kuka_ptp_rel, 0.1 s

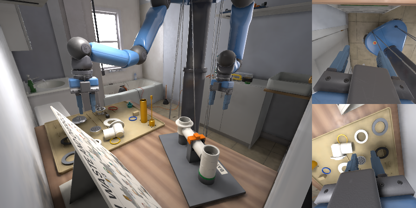R joints 14 35 70 1 -99 -63, 638 -354 1025, 10 0 -100, 75 -66 7, 34. L joints -15 -22 130 0 -101 -25, 308 153 971, 12 -3 -99, -64 -77 -5, 70. Torso joints 816. Base. Camera 1054 63 1268, -88 -28 -39, -30 95 -1

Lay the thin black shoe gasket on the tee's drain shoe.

R: PTP_REL {A1 0.03, A2 -0.09, A3 0.21, A4 0.02, A5 -0.09, A6 -0.02}
L: PTP_REL {A1 -0.07, A2 -0.08, A3 0.09, A4 -0.02, A5 0.02, A6 0.07}
SET_base({forward -2.8, left -14.9, turn_left 0.02})
